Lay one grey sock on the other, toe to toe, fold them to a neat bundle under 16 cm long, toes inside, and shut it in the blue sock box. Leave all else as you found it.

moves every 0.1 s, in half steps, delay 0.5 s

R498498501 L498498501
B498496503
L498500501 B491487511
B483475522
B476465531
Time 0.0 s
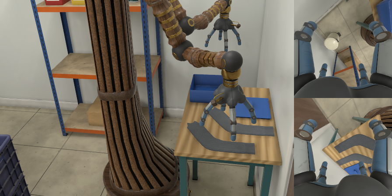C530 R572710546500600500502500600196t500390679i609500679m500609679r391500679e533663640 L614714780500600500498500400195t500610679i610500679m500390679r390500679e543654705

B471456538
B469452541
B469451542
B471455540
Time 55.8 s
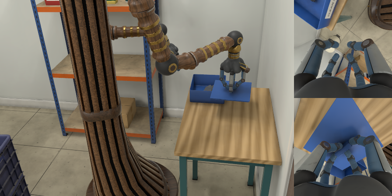C530 R602731661501600500405501530014t500485678i540500678m500519678r456500679e511667609 L527734737525596511461521410045t500532679i532500679m500468679r468500679e406657734

hold
hold
hold
hold
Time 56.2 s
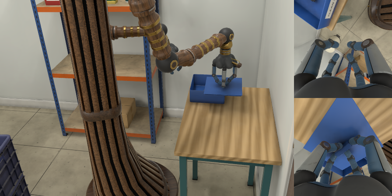C530 R594732678500600499403500523014t500485678i540500678m500519678r456500679e512665614 L527734737525596511461521410045t500532679i532500679m500468679r468500679e406657734

R489496514
R475496533497500499500
R465496553497500497500e495494528
R457496565497500497500
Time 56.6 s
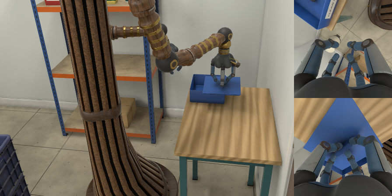C530 R594732679500600500403500523014t500485678i540500678m500519678r456500679e511665614 L527734737525596511461521410045t500532679i532500679m500468679r468500679e406657734

R452496569497498497500
R456500563497498497500
R467510548497500499500
R477516532
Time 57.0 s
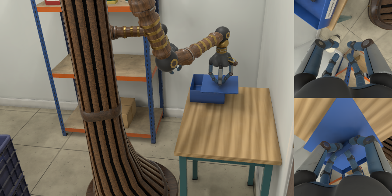C530 R591732684501600499403501523014t500485678i540500678m500519678r456500679e511665615 L527734737525596511461521410045t500532679i532500679m500468679r468500679e406657734

R487516515
R494512505
R495506502
R494500505t499510495i483499494m499483491r519501493
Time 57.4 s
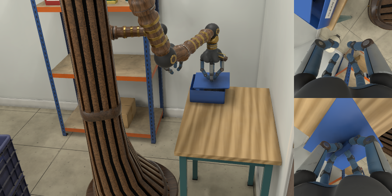C530 R581732698503600496402504522014t500485678i540500678m500519678r456500679e510664622 L527734738525596511461521410045t500532679i532500679m500468679r468500679e406657734

R492500506
R494500505
R496500502503500501500t499511494
R499500498
